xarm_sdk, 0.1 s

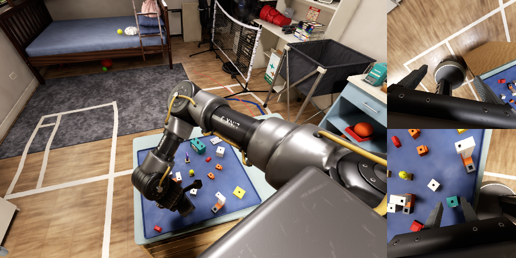R 362 -183 70, 2 -34 -94, -100 -5 0, 42. L 399 320 299, 0 -1 -100, 48 -88 1, 110. Base. Camera 117 -44 779, 58 -39 -72, -56 -83 0
right.set_servo_cartesian([362.2, -183.0, 70.3, -179.9, -20.1, -87.0])
right.set_gripper_position(325)
left.set_servo_cartesian([398.8, 320.4, 299.2, 179.6, 0.2, 28.4])
left.set_gripper_position(850)
base.move(0.0, 0.0, 0.0)

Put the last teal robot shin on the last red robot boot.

right.set_servo_cartesian([362.3, -182.9, 62.2, -179.9, -20.0, -87.0])
left.set_servo_cartesian([399.1, 320.1, 299.2, 179.6, 0.2, 28.4])
